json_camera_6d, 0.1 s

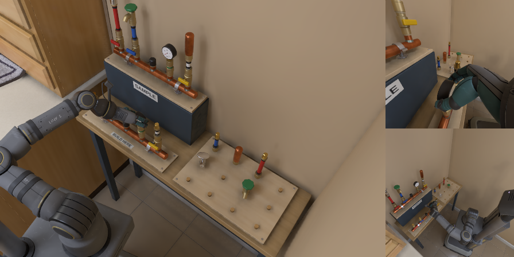R -196 -41 1207, 35 4 94, 80 51 -32, 51, tips 13 7 105, 15 70 105, 2 70 106. Base. Camera 1105, 4 -62 -78
{"arm": {"position": [-0.196, -0.041, 1.207], "rotation": [0.488, -0.861, -0.147, 0.799, 0.508, -0.322], "gripper": 0.051, "thumb": [0.013, 0.007, 0.105], "index": [0.015, 0.070, 0.105], "middle": [0.002, 0.070, 0.106]}, "base": [0.000, 0.000, 0.000]}

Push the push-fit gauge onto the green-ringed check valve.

{"arm": {"position": [-0.196, -0.041, 1.208], "rotation": [0.487, -0.861, -0.146, 0.800, 0.507, -0.321], "gripper": 0.065, "thumb": [0.014, 0.001, 0.104], "index": [0.017, 0.079, 0.105], "middle": [0.003, 0.078, 0.105]}, "base": [0.000, 0.000, 0.000]}
